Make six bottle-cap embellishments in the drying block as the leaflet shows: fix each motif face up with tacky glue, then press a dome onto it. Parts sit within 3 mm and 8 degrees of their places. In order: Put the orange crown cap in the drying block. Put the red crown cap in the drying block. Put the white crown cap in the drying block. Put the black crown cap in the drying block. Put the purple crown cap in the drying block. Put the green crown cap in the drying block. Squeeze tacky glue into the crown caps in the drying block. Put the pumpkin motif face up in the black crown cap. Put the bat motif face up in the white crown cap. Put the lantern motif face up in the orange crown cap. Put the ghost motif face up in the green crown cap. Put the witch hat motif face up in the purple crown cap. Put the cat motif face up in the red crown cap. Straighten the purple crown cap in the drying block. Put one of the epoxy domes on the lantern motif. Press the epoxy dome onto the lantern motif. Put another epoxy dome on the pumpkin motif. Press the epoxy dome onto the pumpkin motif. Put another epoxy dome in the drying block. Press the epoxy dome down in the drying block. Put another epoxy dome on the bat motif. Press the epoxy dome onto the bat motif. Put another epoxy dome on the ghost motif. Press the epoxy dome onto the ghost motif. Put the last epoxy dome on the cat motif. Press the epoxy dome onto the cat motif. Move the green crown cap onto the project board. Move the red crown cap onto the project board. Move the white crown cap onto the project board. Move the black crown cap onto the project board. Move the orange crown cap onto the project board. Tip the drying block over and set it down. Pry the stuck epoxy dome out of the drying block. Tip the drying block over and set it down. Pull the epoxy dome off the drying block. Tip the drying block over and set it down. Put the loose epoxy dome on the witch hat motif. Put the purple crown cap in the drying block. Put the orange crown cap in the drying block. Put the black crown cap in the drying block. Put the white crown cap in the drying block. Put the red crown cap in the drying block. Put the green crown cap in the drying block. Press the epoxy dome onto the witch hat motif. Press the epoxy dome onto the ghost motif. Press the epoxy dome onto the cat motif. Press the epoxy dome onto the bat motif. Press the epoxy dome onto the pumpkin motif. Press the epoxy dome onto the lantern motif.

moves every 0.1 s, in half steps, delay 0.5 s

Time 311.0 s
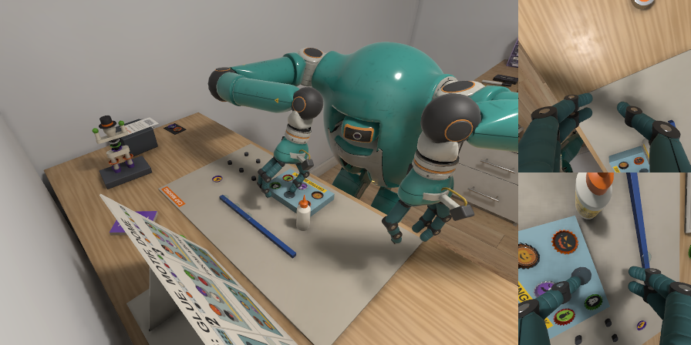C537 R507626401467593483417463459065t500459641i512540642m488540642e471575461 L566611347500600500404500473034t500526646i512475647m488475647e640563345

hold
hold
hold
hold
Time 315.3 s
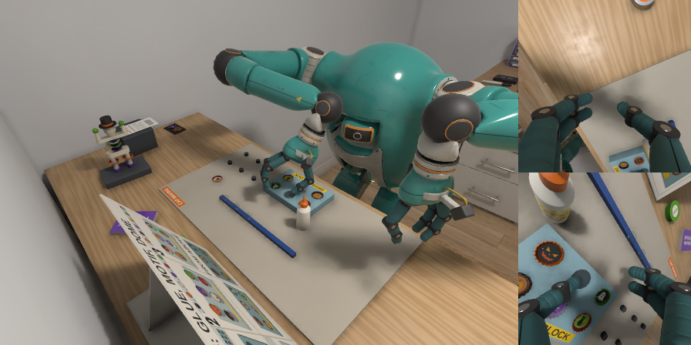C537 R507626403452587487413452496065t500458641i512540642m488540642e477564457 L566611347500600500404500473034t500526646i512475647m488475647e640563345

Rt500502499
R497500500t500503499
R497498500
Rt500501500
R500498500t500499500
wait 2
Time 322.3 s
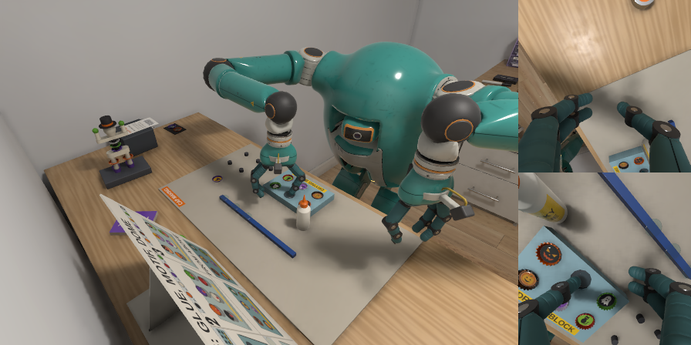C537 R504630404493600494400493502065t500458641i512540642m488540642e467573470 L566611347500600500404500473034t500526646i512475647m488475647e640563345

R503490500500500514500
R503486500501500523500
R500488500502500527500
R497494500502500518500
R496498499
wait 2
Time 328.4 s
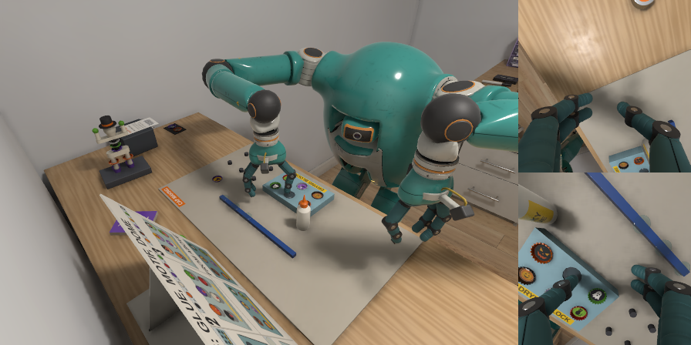C537 R500629404503600499400503505075t500454646i512545647m488545647e465575472 L566611347500600500404500473034t500526646i512475647m488475647e640563345

R503502500500500494500
R506504500500502489500
R504504501498502487500
R503504500500500489500
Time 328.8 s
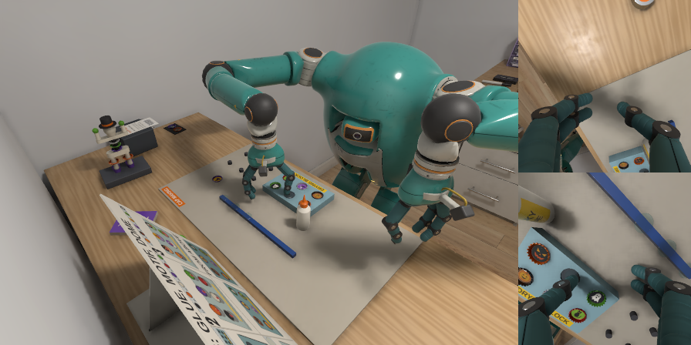C537 R499630404504600499400504505075t500454646i512545647m488545647e465576472 L566611347500600500404500473034t500526646i512475647m488475647e640563345

R503504500
R503506500500500497500
hold
R500504500
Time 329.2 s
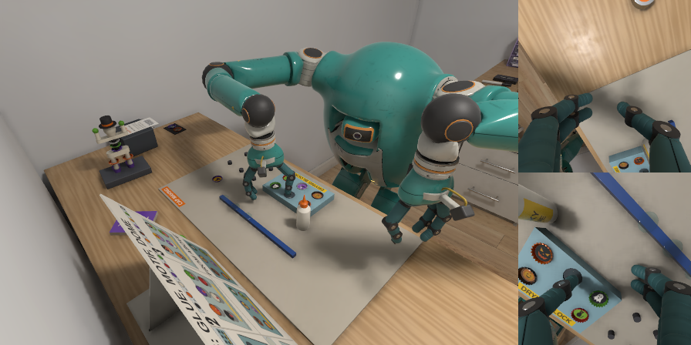C537 R500631404510599499401510506075t500454646i512545647m488545647e464577473 L566611347500600500404500473034t500526646i512475647m488475647e640563345

hold
hold
hold
R503502500
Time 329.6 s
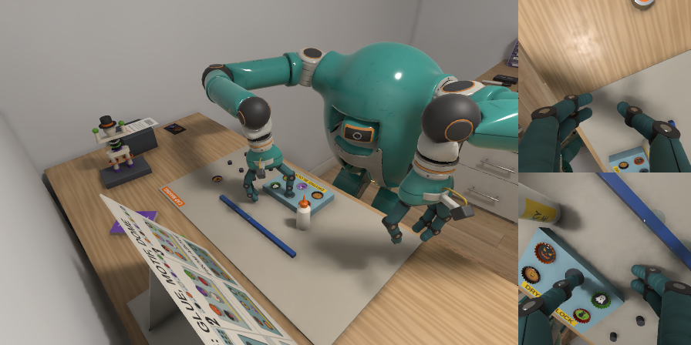C537 R501632405513599499401513506075t500454646i512545647m488545647e464579474 L566611347500600500404500473034t500526646i512475647m488475647e640563345

hold
R504500498
R504500498
R506500500t500499500
hold
R503502500
R503502500
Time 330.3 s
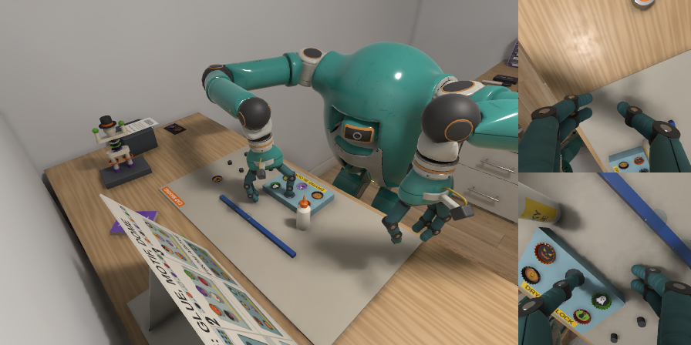C537 R501632404514599499401514506074t500454645i512545647m488545647e464579474 L566611347500600500404500473034t500526646i512475647m488475647e640563345

R503500500
hold
hold
hold
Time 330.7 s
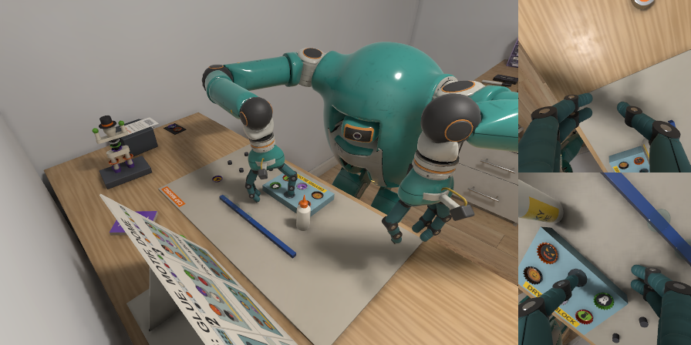C537 R502632404513599499401513506075t500454645i512545647m488545647e464579473 L566611347500600500404500473034t500526646i512475647m488475647e640563345

R497498500
R494494500
R489492500e499488504
R483494501
R480498501
R483500501
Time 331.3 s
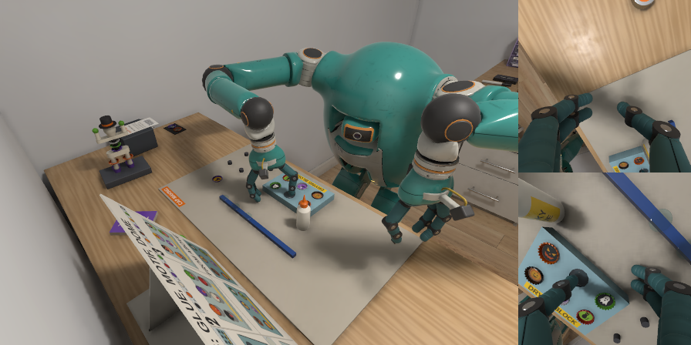C537 R503632404513599499401513506075t500453645i512545647m488545647e464579473 L566611347500600500404500473034t500526646i512475647m488475647e640563345

R490500502
hold
hold
hold
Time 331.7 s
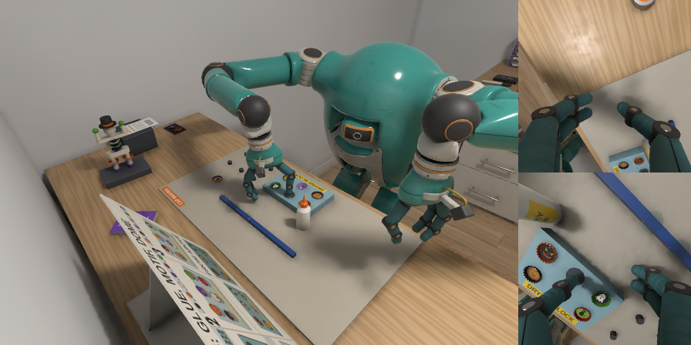C537 R500630404513599499401513506075t500453645i512545647m488545647e464577474 L566611347500600500404500473034t500526646i512475647m488475647e640563345

Ri500495500m500495500
Ri500497501m500497501
hold
Ri500498501m500498501
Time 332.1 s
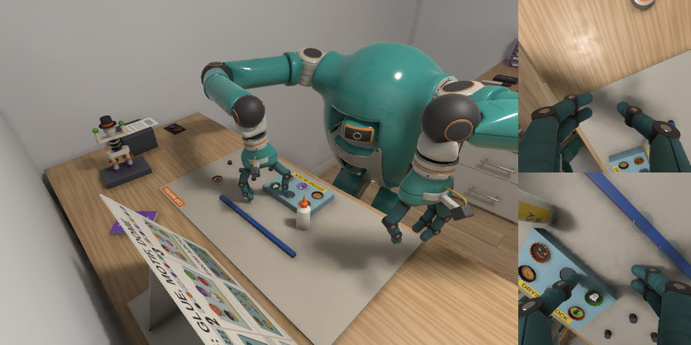C537 R498630405513599499401513506074t500453645i512545647m488545647e464577475 L566611347500600500404500473034t500526646i512475647m488475647e640563345

Ri500497500m500497500
Ri500496500m500496500
Ri500496500m500496500
hold
Ri500497500m500497500
Ri500497500m500497500
hold
Ri500497500m500497500
hold
R499500499500500492500i500497500m500497500
R499502499499500483500
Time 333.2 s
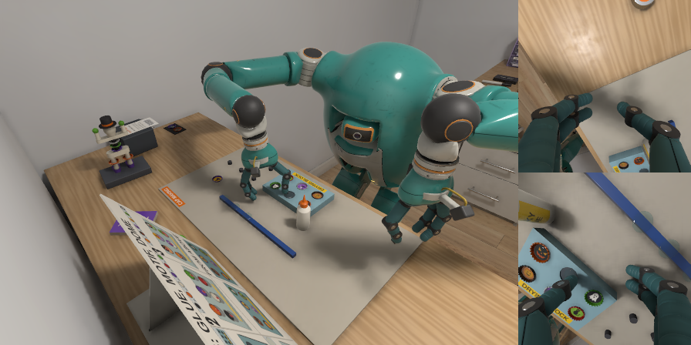C537 R498630405513599499401513506066t500453645i512536648m488536648e464577475 L566611347500600500404500473034t500526646i512475647m488475647e640563345

R497506500499500480500i500498501m500498501
R500506500498500482500i500498500m500498500
R500504500i500497500m500497500
R500502500i500497500m500497500
Ri500497500m500497500
Ri500497500m500497500
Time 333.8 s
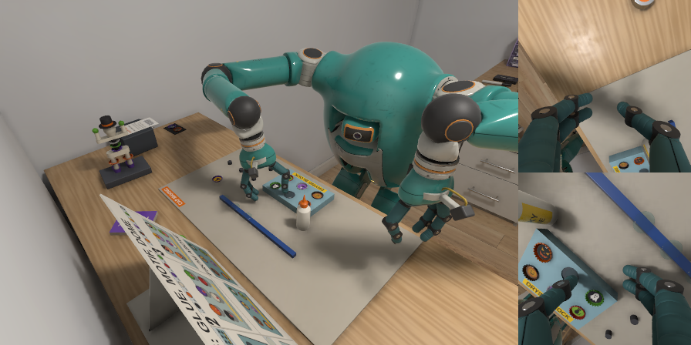C537 R498631405521598499402521506063t500453645i512533648m488533648e463580477 L566611347500600500404500473034t500526646i512475647m488475647e640563345

Ri500497500m500497500
Ri500497500m500497500
Ri500497500m500497500
Ri500497500m500497500
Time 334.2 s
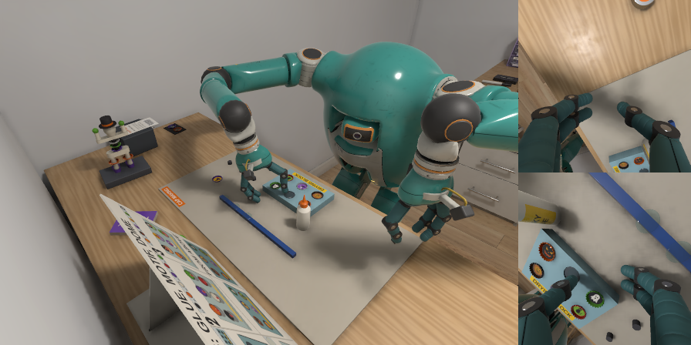C537 R498632405527596498404527506059t500453645i512529648m488529648e462581478 L566611347500600500404500473034t500526646i512475647m488475647e640563345

Ri500497500m500497500
R500500497500494500500i500497500m500497500
R501498496501488501500i500497500m500497500
R500498494501486501500i500497500m500497500
R500500494499486501500i500497500m500497500
R500500494499486501500i500497500m500497500
R500500494500488500500i500497500m500497500
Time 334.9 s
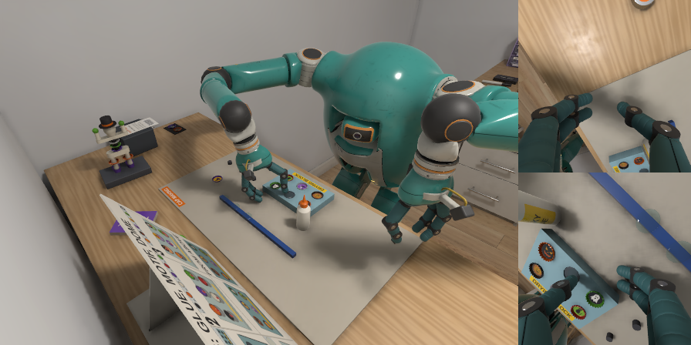C537 R498632404527596498404527504054t500453645i512524648m488524648e462581477 L566611347500600500404500473034t500526646i512475647m488475647e640563345

R501500496500488500500i500496499m500496499
R501500496500490500500i500496499m500496499
Ri500496499m500496499
hold
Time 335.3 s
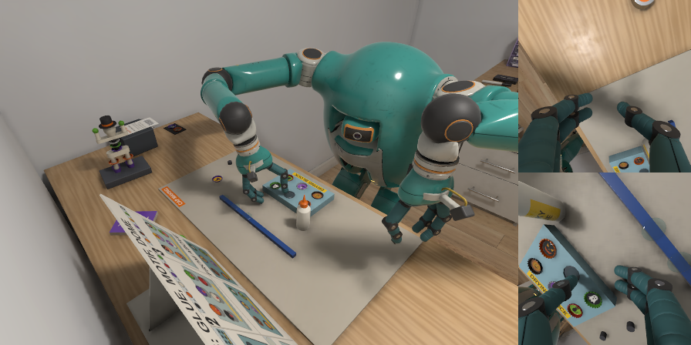C537 R498631403526597501404526494051t500453645i512521648m488521648e464581474 L566611347500600500404500473034t500526646i512475647m488475647e640563345

Ri500497500m500497500
Ri500497500m500497500
Ri500497500m500497500
Ri500497499m500497499
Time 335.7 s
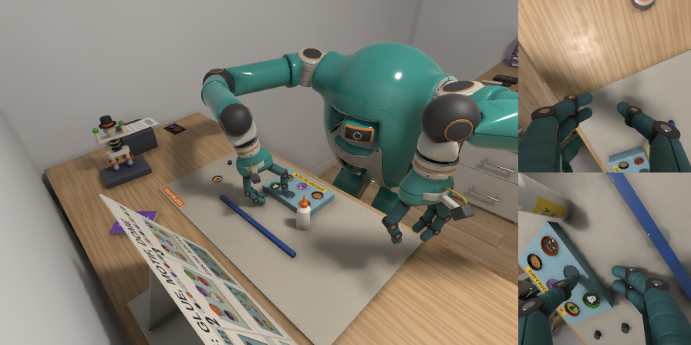C537 R498631402526596503404526487047t500453645i512517647m488517647e464582473 L566611347500600500404500473034t500526646i512475647m488475647e640563345

hold
hold
Ri500499500m500499500
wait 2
R501506499
R501510499
R500508500
R500506500
hold
R500504500
